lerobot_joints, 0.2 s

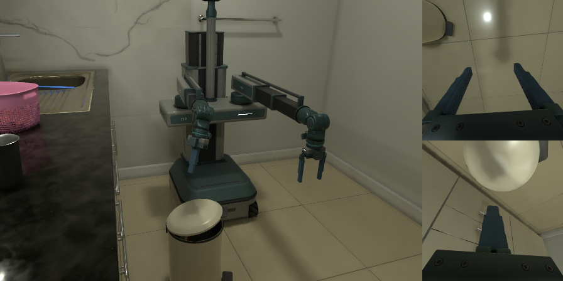R joints 5 63 63 -17 -74 48, 636 -287 603, 25 -30 -92, 77 64 0, 0. L joints 0 162 180 0 -90 0, 793 170 583, 0 0 -100, 0 100 0, 80. Torso joints 333. Camera 1754 -562 1188, -89 28 -37, 30 95 2
{"right_j1.pos": 4.9, "right_j2.pos": 63.1, "right_j3.pos": 63.1, "right_j4.pos": -16.8, "right_j5.pos": -73.8, "right_j6.pos": 47.9, "right_grip.pos": 0, "left_j1.pos": 0.0, "left_j2.pos": 162.3, "left_j3.pos": 180.3, "left_j4.pos": 0.0, "left_j5.pos": -90.0, "left_j6.pos": 0.0, "left_grip.pos": 100, "t1.pos": 333.2}

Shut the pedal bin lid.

{"right_j1.pos": 4.9, "right_j2.pos": 56.9, "right_j3.pos": 56.9, "right_j4.pos": -16.8, "right_j5.pos": -72.5, "right_j6.pos": 45.1, "right_grip.pos": 50, "left_j1.pos": 0.0, "left_j2.pos": 162.3, "left_j3.pos": 180.3, "left_j4.pos": 0.0, "left_j5.pos": -90.0, "left_j6.pos": 0.0, "left_grip.pos": 100, "t1.pos": 333.2}
